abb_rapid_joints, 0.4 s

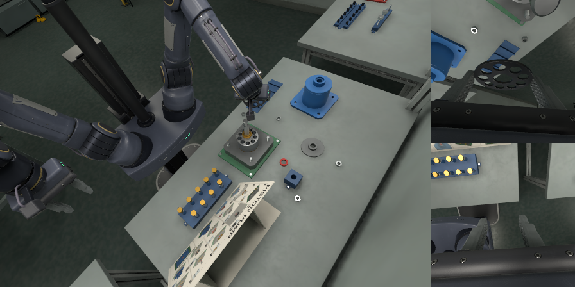R joints 2 -12 2 97 -20 95 -1, 302 -320 1202, 0 0 -100, 0 -100 0, 50. L joints -25 25 -23 105 -37 77 -38, 378 303 1023, -26 46 -85, -87 -50 0, 91. Torso joints 539. Base. Camera 733 -143 1649, -46 28 -84, 74 65 -19
T_ROB_R: MoveAbsJ [1.6,-12.1,2.1,97.3,-19.7,94.6,-1.2], vmax, fine, tool0;
T_ROB_R: g_MoveTo 50.2;
T_ROB_L: MoveAbsJ [-24.5,24.7,-22.7,105.3,-37.3,77.2,-38.1], vmax, fine, tool0;
T_ROB_L: g_MoveTo 91.0;
Set_torso [538.5];
Set_base [0.0,0.0,0.0];

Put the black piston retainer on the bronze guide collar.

T_ROB_L: MoveAbsJ [-31.3,30.4,-18.0,94.5,-31.0,88.2,-33.6], vmax, fine, tool0;
T_ROB_L: g_MoveTo 79.6;
Set_base [0.0,-0.1,0.0];
